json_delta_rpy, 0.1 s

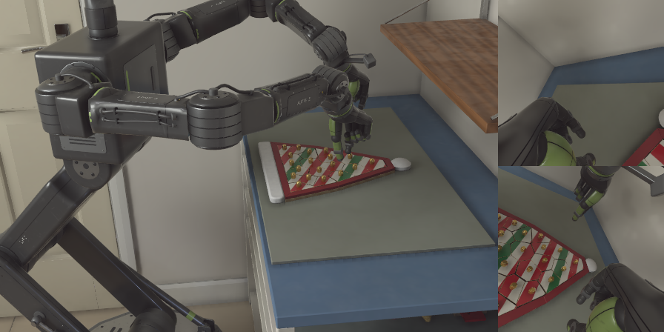R 532 96 129, 0 0 -100, 34 94 0, 12, tips 15 28 124, 15 66 126, 7 43 74, -10 40 66, -22 39 59. L 524 350 128, 0 -2 -100, -42 -91 2, 12, tips 15 -27 124, 15 -66 125, 6 -43 74, -10 -40 66, -21 -39 60. Base. Camera 713 -1231 757, -26 86 -44, 96 27 -4

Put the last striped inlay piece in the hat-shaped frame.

{"done": true}
